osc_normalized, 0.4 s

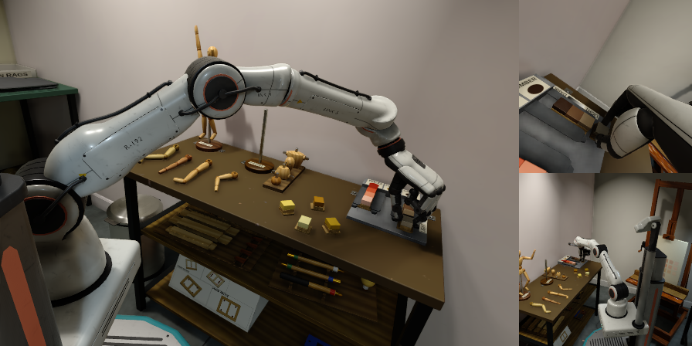R 249 -799 48, -3 -6 -100, -51 -86 7, 9, tips 21 45 176, 22 88 178, 9 64 89, -15 61 79, -31 60 72. Base. Camera -404 -333 450, 90 -7 -43, -3 -99 11

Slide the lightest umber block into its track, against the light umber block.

[0.163, -0.097, -0.020, 0.000, 0.000, 0.007, 1.00, 0.000, 0.000, 0.000, 0.000, 0.000, 0.000, 0.000, 0.000, 0.000, 0.000, 0.000, 0.000, 0.000, 0.000, 0.000, 0.000, 0.000, 0.000]
